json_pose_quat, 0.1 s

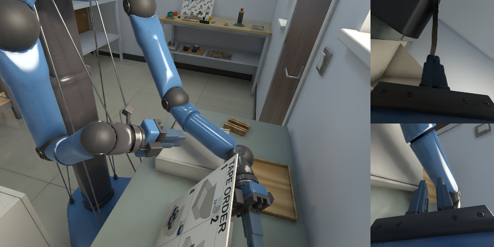R 434 -46 199, 40 84 -36, 36 22 91, 20. L 719 -173 135, 52 -84 -16, 40 7 91, 0. Base. Camera 688 -462 607, -40 71 -59, 84 53 7
{"right": {"position": [0.434, -0.046, 0.199], "rotation": [0.060, 0.273, 0.780, 0.561], "gripper": 0.020}, "left": {"position": [0.719, -0.173, 0.135], "rotation": [0.645, 0.680, 0.346, 0.052], "gripper": 0.000}, "base": [0.000, 0.000, 0.000]}

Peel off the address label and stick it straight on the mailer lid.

{"left": {"position": [0.715, -0.151, 0.167], "rotation": [0.644, 0.682, 0.344, 0.048]}}
